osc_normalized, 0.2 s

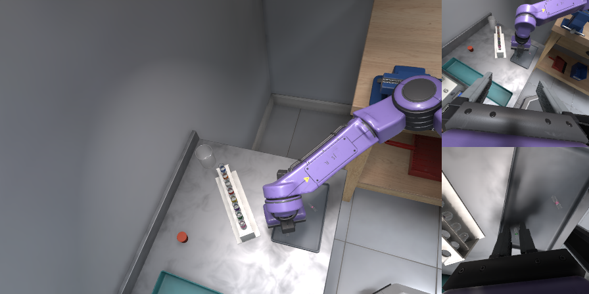R 525 -173 23, -1 0 -100, -89 -46 1, 20. L 435 71 261, 30 -68 -67, -92 -38 -2, 94. Camera 440 69 884, 34 -42 -84, -92 -34 -20

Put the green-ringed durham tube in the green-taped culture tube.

[0.006, 0.003, -0.019, 0.000, 0.000, 0.000, 0.57, 0.000, 0.000, 0.000, 0.000, 0.000, 0.000, -1.00]
